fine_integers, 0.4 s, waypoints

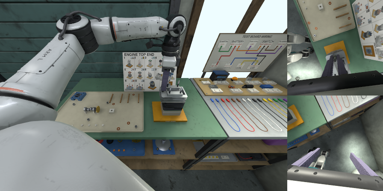R 405 -302 299, 0 0 -100, 0 -100 0, 128. L 529 184 207, 0 0 -100, 91 41 0, 15. Base. Head 34 42. Camera 139 47 506, 62 42 -67, 56 -83 0
40476,-30237,29853,-31403,26,11,12800,52914,18390,20679,17051,26364,-3,1490,0,0,0,5931,7315

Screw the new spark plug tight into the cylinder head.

40479,-30231,29855,-31404,25,11,12800,52910,18405,20386,24026,20212,6,0,6,14,3,5929,7315
